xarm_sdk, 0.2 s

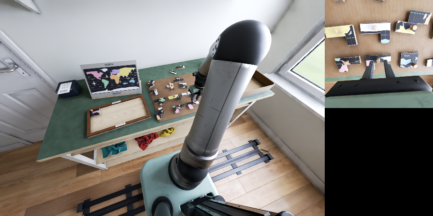R 416 -238 59, 0 0 -100, 1 -100 0, 28. Base. Camera 3 128 632, 57 -18 -80, -30 -95 0
arm.set_servo_cartesian([416.1, -238.1, 59.3, -179.8, 0.1, 0.4])
arm.set_gripper_position(220)
base.move(0.0, 0.0, 0.0)

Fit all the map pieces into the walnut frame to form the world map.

arm.set_servo_cartesian([415.1, -236.2, 49.8, -179.8, 0.1, 0.3])
